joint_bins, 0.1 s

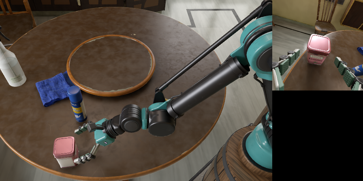R joints 40 31 144 13 36 -16, 817 -509 95, 71 -42 -57, -51 -86 -1, 111. Camera 923 -50 913, -43 -49 -76, -77 64 2

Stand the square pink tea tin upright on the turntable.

127 135 129 127 128 129 226
